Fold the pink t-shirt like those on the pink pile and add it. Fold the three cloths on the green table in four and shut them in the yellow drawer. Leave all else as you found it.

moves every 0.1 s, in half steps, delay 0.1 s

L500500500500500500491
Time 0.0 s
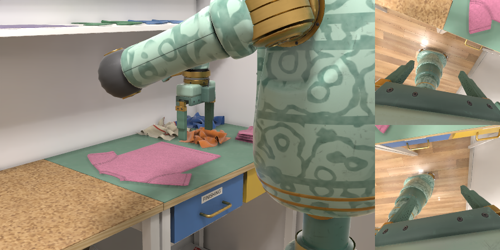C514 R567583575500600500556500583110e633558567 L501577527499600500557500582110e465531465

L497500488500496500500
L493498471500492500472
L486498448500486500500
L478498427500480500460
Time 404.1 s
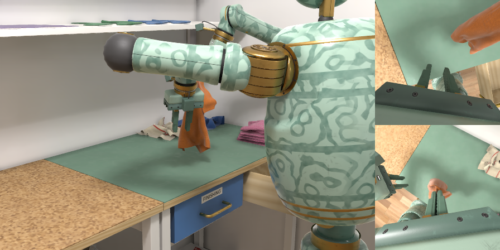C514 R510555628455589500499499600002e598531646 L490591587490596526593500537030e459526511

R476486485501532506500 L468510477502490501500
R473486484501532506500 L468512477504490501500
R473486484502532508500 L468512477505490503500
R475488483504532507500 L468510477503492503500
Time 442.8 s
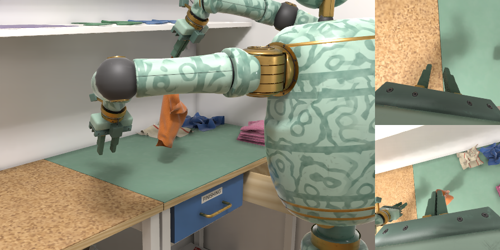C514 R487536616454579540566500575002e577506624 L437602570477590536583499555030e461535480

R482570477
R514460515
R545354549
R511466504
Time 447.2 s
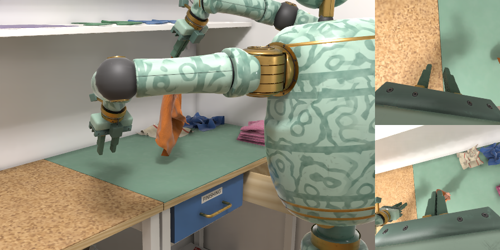C514 R487536616454579540566500575002e577506624 L437602570477590536583499555030e461535480

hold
R502508500
R502520501500500498500
R505534505
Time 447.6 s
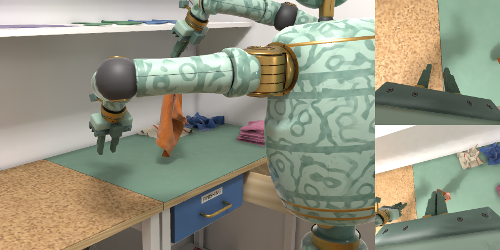C514 R487539616454579540566500575002e577507625 L437602570477590536583499555030e461535480

R508544506498502499500
R510546508497502497500 L502500501
R511546510497500497500
R511544510497500497500
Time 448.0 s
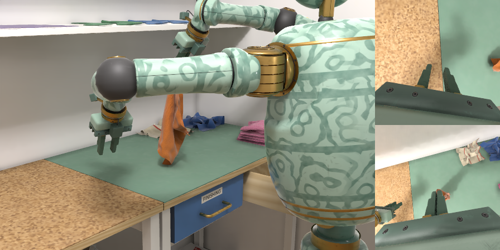C514 R489547618456581539566500575002e577510627 L437602570477590536583499555030e461535480

R511544512 L502498501
R513542513498500499500
R515544513497500497500 L502498501
R515544513
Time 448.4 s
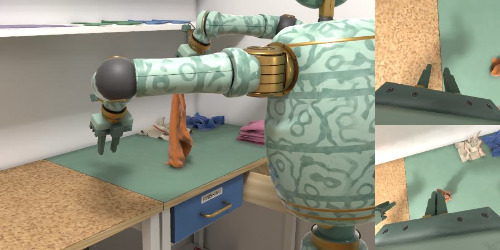C514 R492559621458582537566500575002e580517632 L437602570477590536583499555030e460535481

R514542515498500499500 L502500501498498500500
R515542513497500497500
R516542515 L504498501
R516542515 L505498503
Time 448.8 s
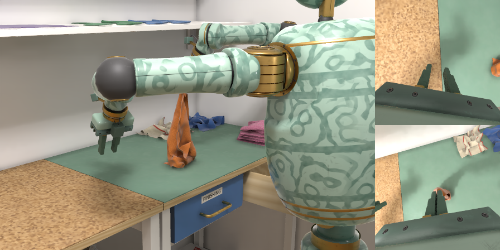C514 R495568624459584536566500575002e582522635 L438602571476591535583500556030e460535481

R518540516498500499500 L507498502502496501500
R521540518 L509498504
R523538517 L511500504500496500500
R523538517500502498500 L514500505500496500500
